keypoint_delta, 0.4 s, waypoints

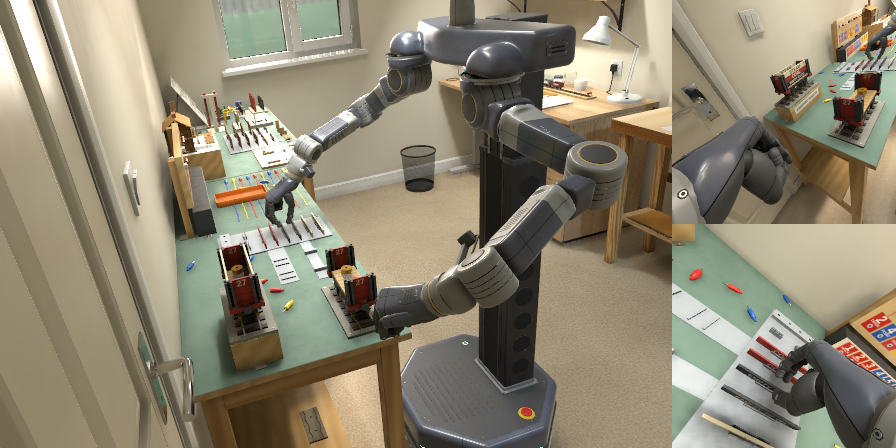R -241 670 1455, 0 100 -1, -95 0 -30, 16, tips 15 32 124, 23 62 126, 7 62 125, -10 40 66, -21 39 59. L 41 574 752, -13 92 37, 95 23 -23, 0, tips 21 -44 81, 17 -48 125, 6 -44 74, -10 -40 66, -22 -39 60. Base. Camera 719, -5 43 90, 99 11 0

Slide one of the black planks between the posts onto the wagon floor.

R499525497495500502504500505t500500500i500500500m500500500r500500500l500500500 L500500500t500500500i500500500m500500500r501500500l500500500 B500500500
